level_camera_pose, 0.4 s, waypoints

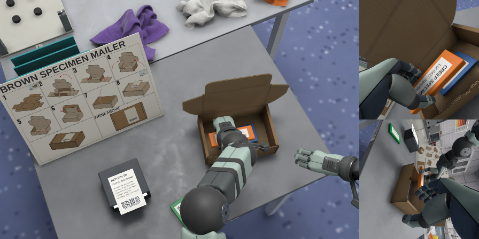R 335 1150 369, -14 89 44, -96 -22 15, 46, tips 13 10 105, 18 68 105, 3 69 105, -10 69 102. L 114 1179 460, 0 100 -1, 17 0 -99, 37, tips 11 -10 104, 18 -60 106, 3 -60 105, -10 -60 102. Base. Camera 1287, -2 92 40, 100 2 0
R584788342486589544404478515046t500500500i500500500m500500500r500500500 L528795365500600499517500401037t500500500i500500500m500500500r500500500 B500500500

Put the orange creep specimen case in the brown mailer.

R584788342486589545404478515045 L535811373500600501519500402022t501470493i499516495m500508497r500505499
